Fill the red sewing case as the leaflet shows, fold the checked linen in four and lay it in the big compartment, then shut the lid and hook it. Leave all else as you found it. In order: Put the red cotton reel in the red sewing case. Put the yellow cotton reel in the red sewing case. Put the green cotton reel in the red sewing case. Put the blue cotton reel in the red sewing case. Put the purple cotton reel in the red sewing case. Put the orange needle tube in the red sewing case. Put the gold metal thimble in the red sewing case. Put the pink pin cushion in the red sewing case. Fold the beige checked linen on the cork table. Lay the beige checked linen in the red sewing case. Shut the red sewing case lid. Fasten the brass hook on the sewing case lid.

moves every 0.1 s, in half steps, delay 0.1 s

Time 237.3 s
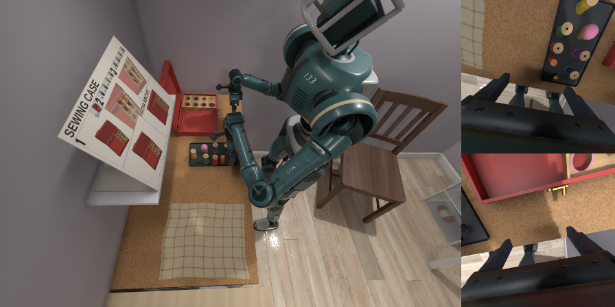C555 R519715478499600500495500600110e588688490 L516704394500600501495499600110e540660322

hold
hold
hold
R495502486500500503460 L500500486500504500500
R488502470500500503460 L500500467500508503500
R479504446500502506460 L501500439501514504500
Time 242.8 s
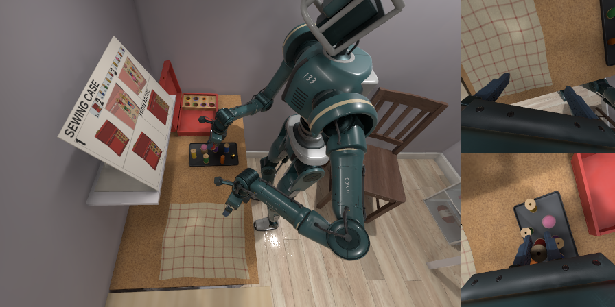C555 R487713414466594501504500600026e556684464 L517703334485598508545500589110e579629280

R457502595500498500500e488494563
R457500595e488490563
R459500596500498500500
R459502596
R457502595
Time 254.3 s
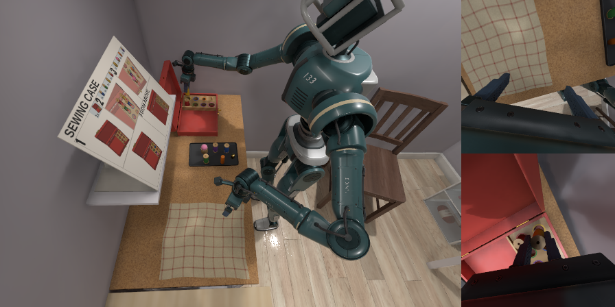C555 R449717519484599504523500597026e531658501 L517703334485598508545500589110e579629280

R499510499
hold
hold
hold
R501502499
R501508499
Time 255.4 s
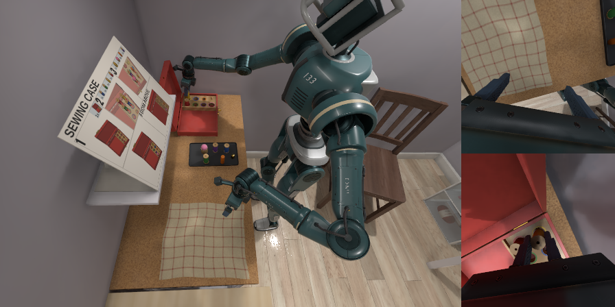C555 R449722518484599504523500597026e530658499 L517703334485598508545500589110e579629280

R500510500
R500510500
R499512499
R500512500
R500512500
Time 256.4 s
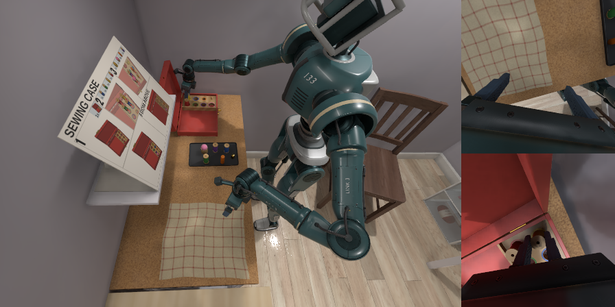C555 R449727518484599504524500597026e528656497 L517703334484598508545500589110e579629280

hold
hold
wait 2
R500500500500500500510
hold
hold
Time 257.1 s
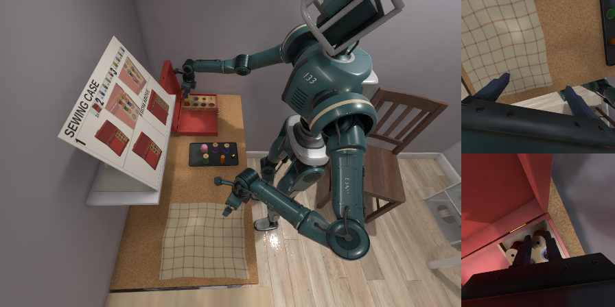C555 R449727518484599504523500597031e529657498 L517703334485598508545500589110e579629280

hold
hold
R500488500
R501472499
R508456485
R515448464
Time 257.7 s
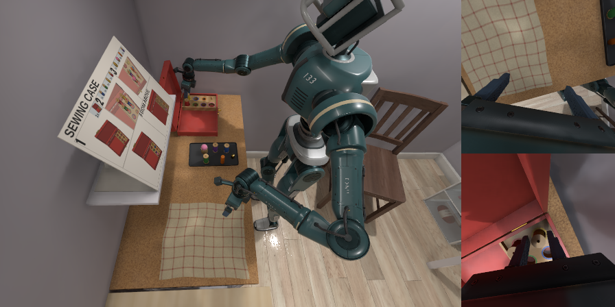C555 R449724518483599504524500597036e530658499 L517703334485598508545500589110e579629280

R526460437
R537484413500500500507
R540500402
R540502402499498499500
R541502401
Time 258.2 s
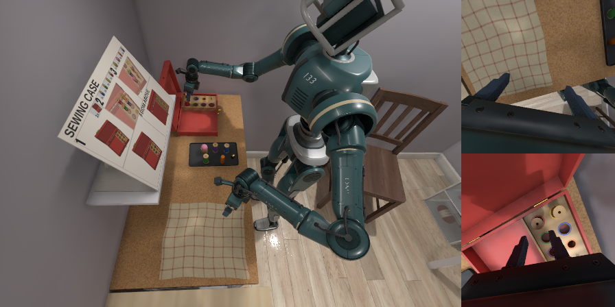C555 R456716500483598505523499597043e541669498 L517703334485598508545500589110e579629280

R540502402
R540502402
R540500402
R536500401
R533500401
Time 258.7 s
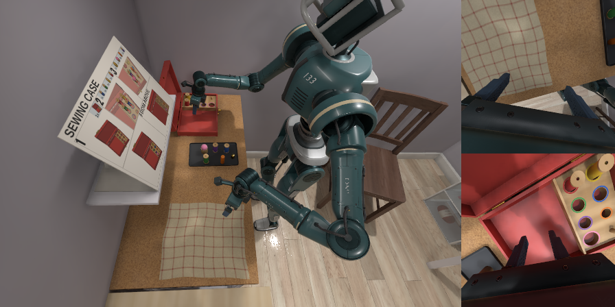C555 R468717474484599504522500597043e548677490 L517703334485598508545500589110e579629280

R530500400499498501500
R526500399
R522500397
R520500396
R520500399
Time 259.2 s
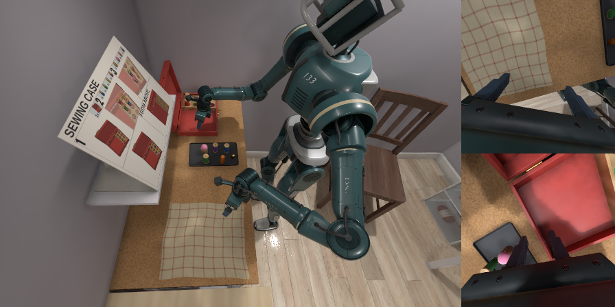C555 R475717446483598503522500598043e550681476 L517703334485598508545500589110e579629280

R519498400
R519498397
R519500397
R519502400500498500500
R516502409
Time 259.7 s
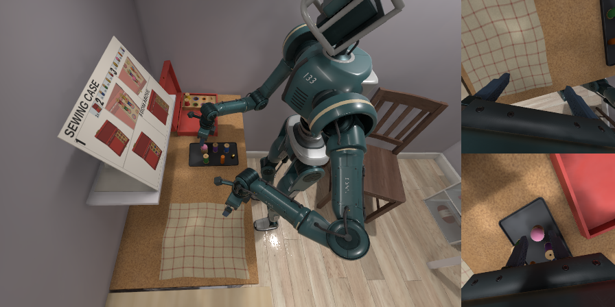C555 R481717418483599504522500598043e549680459 L517703334485598508545500589110e579629280

R512510437
R507520469
R503518489
R502508496e498500504
hold
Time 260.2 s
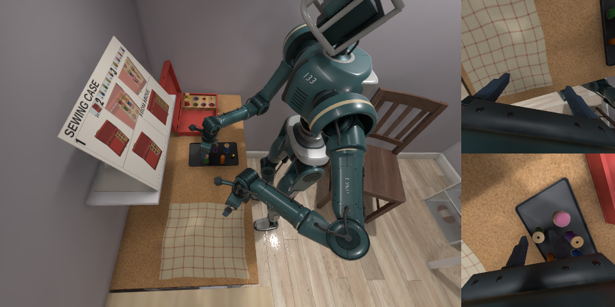C555 R484720404483599504521500598043e549678449 L517703334485598508545500589110e579629280

hold
hold
R500508500
R501518499
R503528500501500501500
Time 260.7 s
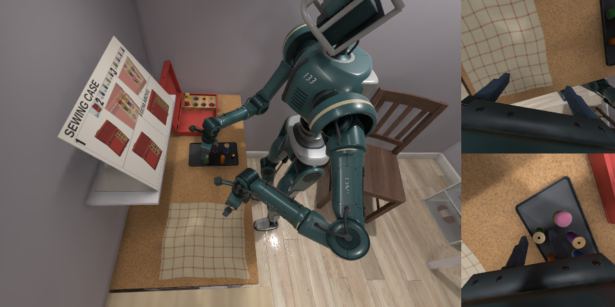C555 R484722403483599503521500598043e549678450 L517703334485598508545500589110e579629280

R503534500
R503532500
R501522499
R501510499
hold
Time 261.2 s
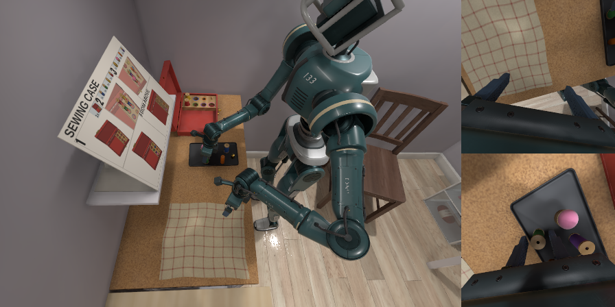C555 R484729403483598504521500598043e550679450 L517703334485598508545500589110e579629280

R500500500
R500500500500500500460
R500500500500500500460
R500500500500500500464
hold
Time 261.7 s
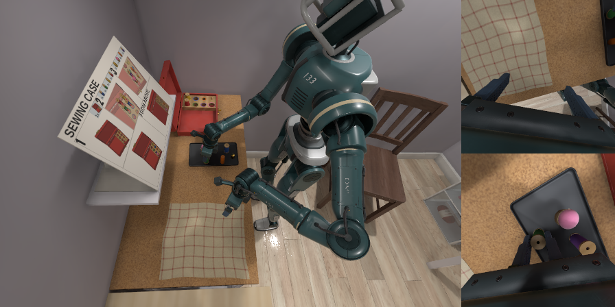C555 R484729403483598504521500598026e551679450 L517703334485598508545500589110e579629280

hold
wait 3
R500484500
R500464500
R499434501
R497414506
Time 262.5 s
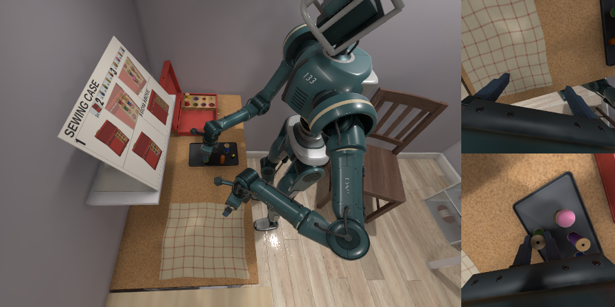C555 R484724403483598504521500598026e550679450 L517703334485598508545500589110e579629280

R493422531500498500500
R488446560500496500500
R480474587501496499500
R477492598500494497500
R477502604500492500500e496506575
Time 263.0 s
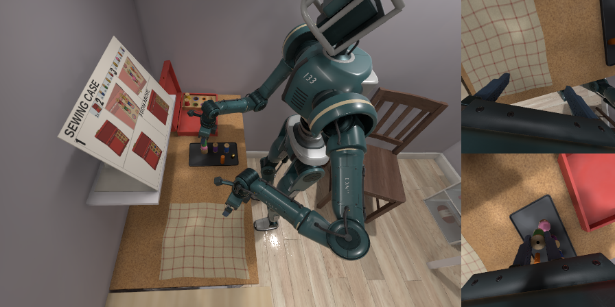C555 R481708418483598503518500598026e547679457 L517703334484598508545500589110e579629280

R477504604500492500500
R478502605501494499500
R478502603501494499500
R478502603500494500500
R477502604500494500500
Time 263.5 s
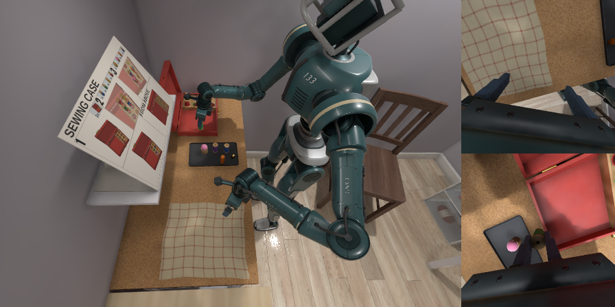C555 R475709446483598502511500599026e547680476 L517703334484598508545500589110e579629280

R477502604500494500500
R477502604500494500500
R478500603500492500500
R478500603500492500500
R478502603500494500500
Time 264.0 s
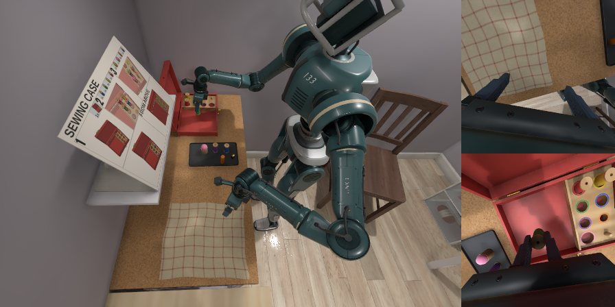C555 R469709474483598501504500600026e548676492 L517703334485598508545500589110e579629280

R478502603500494500500
R478502603500494500500
R479506597501494501500
R485526572501494501500
R492546544
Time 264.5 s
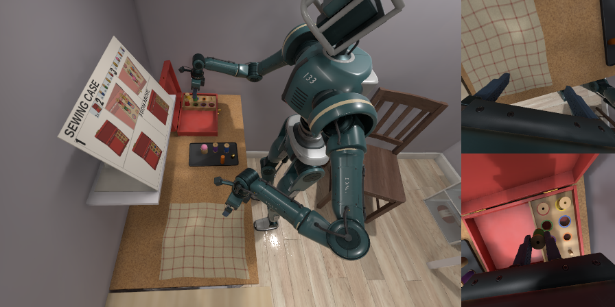C555 R463710501483598500498500600026e546670504 L517703334484598508545500589110e579629280

R497548520
R498538504
R500522497
R501508499
hold
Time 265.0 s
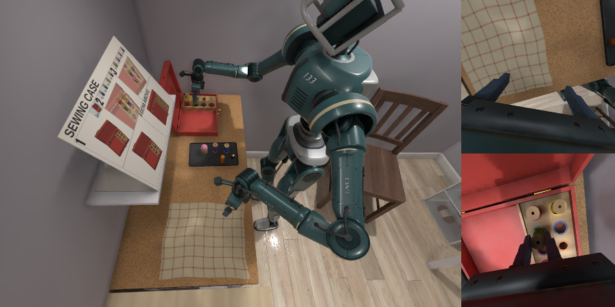C555 R462720505482598500498500600026e547670504 L517703334485598508545500589110e579629280

R500500500
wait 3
R500504500
R500510500
R500512500
R500512500
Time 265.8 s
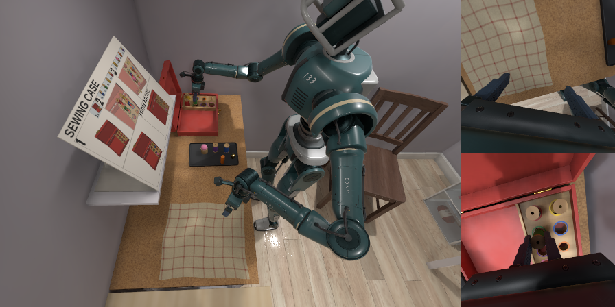C555 R462721505482598500498500600026e547670504 L517703334485598508545500589110e579629280

R501512501
R501512501
R500510500
R500510500
R500510500
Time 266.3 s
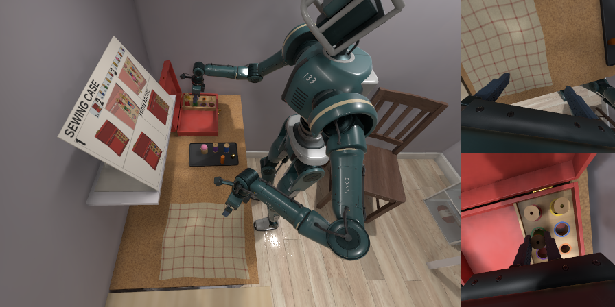C555 R462724505482598500498500600026e547671503 L517703334485598508545500589110e579629280

R500512500
R500512500
R500510500
R500510500
hold
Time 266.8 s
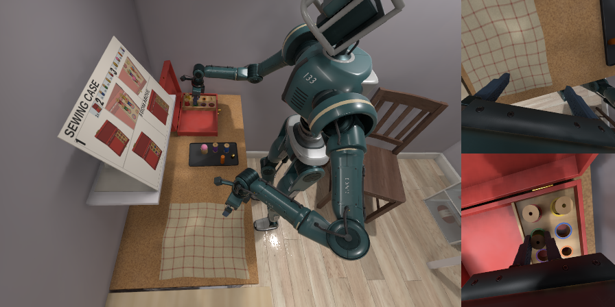C555 R462727505482598500498500600026e547671502 L517703334485598508545500589110e579629280

hold
R500500500
hold
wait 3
R500502500500500500510
hold
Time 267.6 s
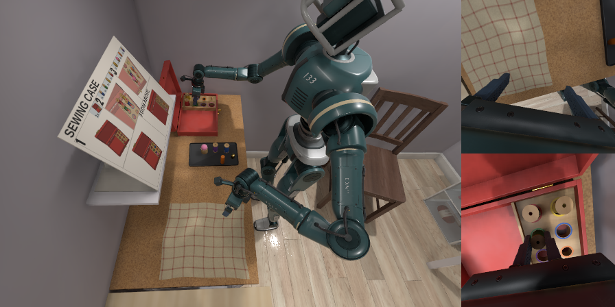C555 R462727505482598500498500600026e547671502 L517703334485598508545500589110e579629280

hold
hold
R500492500
R500478500
R506464492
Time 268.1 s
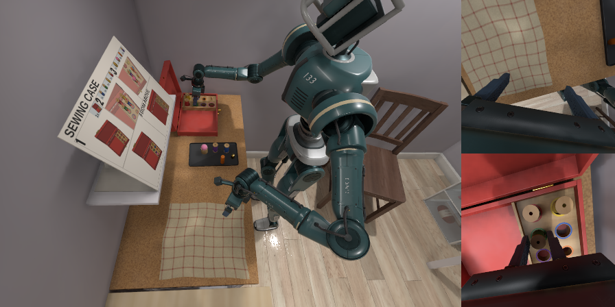C555 R462726505482598500498500600036e547671502 L517703334485598508545500589110e579629280

R518450475499502499500
R535452456499504499500
R550474434500506500500
R562494420500508500508
R565502414499508499500
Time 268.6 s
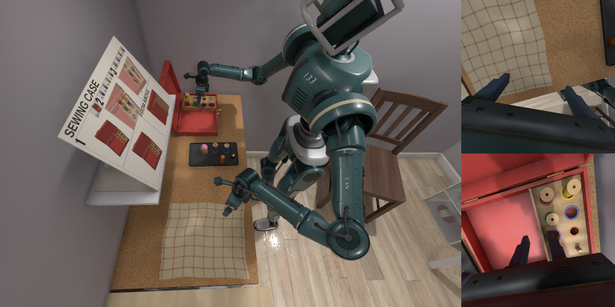C555 R471717494482598500501500600036e553674503 L517703334485598508545500589110e579629280

R564502416499508499500
R562500414499506499500
R561500413500506500500
R557500411501508499500
R554500408500508497500
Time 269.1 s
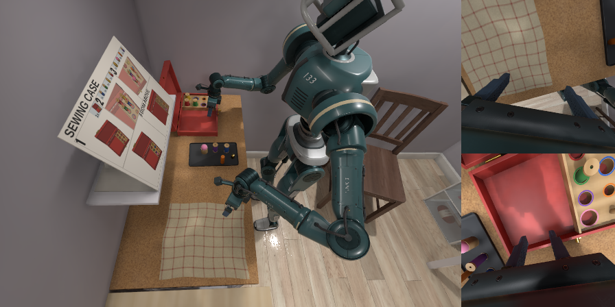C555 R488717471482598501508500600044e565682496 L517703334485598508545500589110e579629280

R550500407499506499500
R547500407500506500500
R543498405500508500500
R541498404500508500500
R540500402500506500500
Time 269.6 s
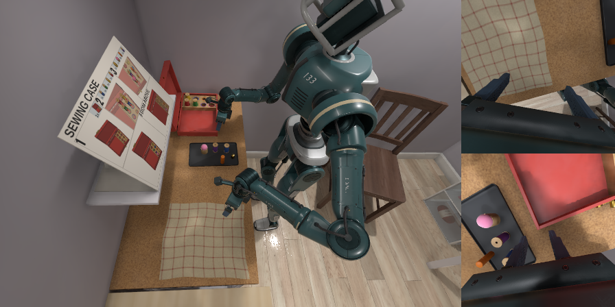C555 R501717445483599503515500599044e570688483 L517703334485598508545500589110e579629280

R538500406499506499500
R537502411499506499500
R531506427500506500500
R518516455e505500482
R508520482e498500504
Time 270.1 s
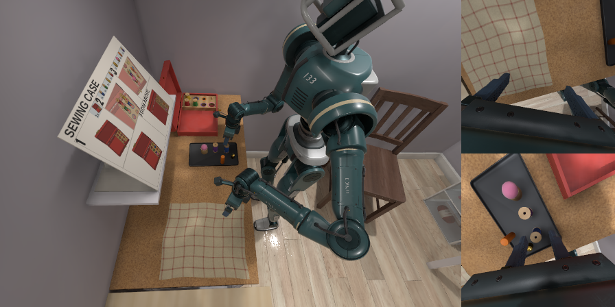C555 R510718422483599504521500598044e573689467 L517703334485598508545500589110e579629280

R500514497e497500508
hold
R501500499
hold
hold
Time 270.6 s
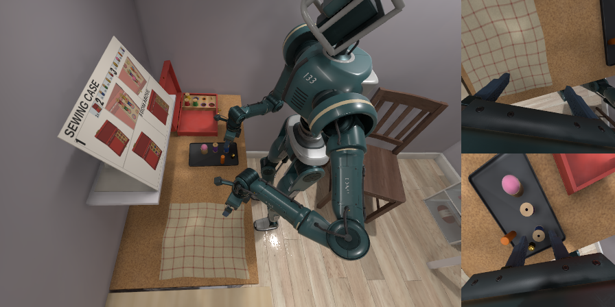C555 R511720421483599504521500598044e573689468 L517703334485598508545500589110e579629280

hold
R500508500
R500518500
R500528503
R500532500500502500500
R500528500
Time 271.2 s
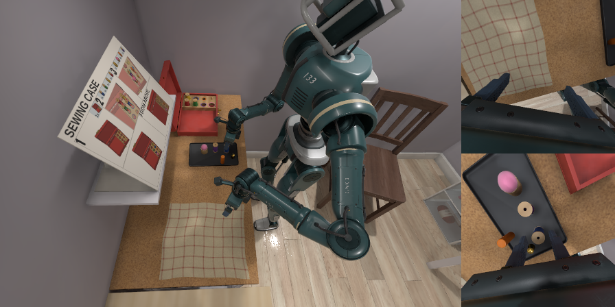C555 R511725421484599504521500598044e574689468 L517703334485598508545500589110e579629280

R500520500
R500512500
R500504500
hold
R500500500500500500460
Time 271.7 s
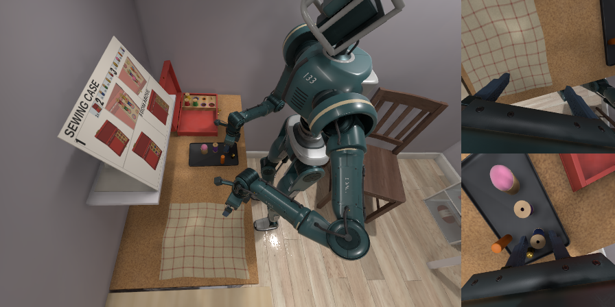C555 R511729421484599504521500598044e575690468 L517703334485598508545500589110e579629280

R500500500500500500460
R500500500500500500460
R500500500500500500467
hold
hold
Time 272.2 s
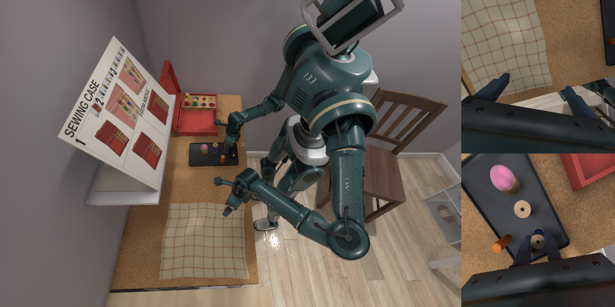C555 R511729421484599504521500598026e575690468 L517703334485598508545500589110e579629280

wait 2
R500482500
R500460500
R499432501
R497412506
R483424532
